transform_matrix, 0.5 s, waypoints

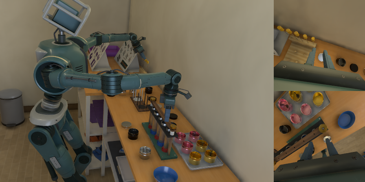R 588 -223 225, 1 0 -100, -11 -99 0, 42. L 502 722 230, 52 22 -82, 38 -93 -1, 25. Base. Camera 381 -1275 830, 4 91 -41, 100 0 9
right matrix: 0.994 -0.106 0.009 0.588 -0.106 -0.994 -0.001 -0.223 0.009 0.000 -1.000 0.225; gripper: 0.042
left matrix: 0.766 0.376 0.522 0.502 0.303 -0.926 0.224 0.722 0.568 -0.013 -0.823 0.230; gripper: 0.025
base: 0.000 0.000 0.000

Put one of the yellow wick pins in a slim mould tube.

left matrix: 0.766 0.374 0.523 0.502 0.302 -0.927 0.221 0.722 0.568 -0.011 -0.823 0.230
base: -0.010 0.028 -0.027
